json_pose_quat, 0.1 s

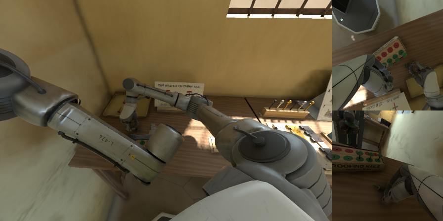R 583 -151 840, -15 -7 -99, -46 89 0, 0, tips 19 45 122, 20 57 123, 7 48 69, -11 46 61. L 438 -199 961, 90 -36 -23, 21 -8 97, 2, tips 17 -39 133, 26 -58 135, 7 -57 135, -11 -46 60. Base. Head -34 43. Camera 124 -49 1387, 60 -41 -69, -57 -82 0
{"right": {"position": [0.583, -0.151, 0.840], "rotation": [0.081, 0.235, -0.969, 0.018], "gripper": 0.000, "thumb": [0.019, 0.045, 0.122], "index": [0.020, 0.057, 0.123], "middle": [0.007, 0.048, 0.069], "ring": [-0.011, 0.046, 0.061]}, "left": {"position": [0.438, -0.199, 0.961], "rotation": [0.516, 0.648, 0.440, 0.346], "gripper": 0.002, "thumb": [0.017, -0.039, 0.133], "index": [0.026, -0.058, 0.135], "middle": [0.007, -0.057, 0.135], "ring": [-0.011, -0.046, 0.060]}, "base": [0.000, 0.000, 0.000], "head": [-0.601, 0.750]}

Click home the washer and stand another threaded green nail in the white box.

{"right": {"position": [0.582, -0.152, 0.840], "thumb": [0.019, 0.051, 0.120], "index": [0.020, 0.054, 0.122], "ring": [-0.011, 0.046, 0.062]}, "left": {"gripper": 0.000, "thumb": [0.014, -0.059, 0.125], "index": [0.023, -0.048, 0.131], "middle": [0.005, -0.047, 0.130], "ring": [-0.011, -0.045, 0.061]}}
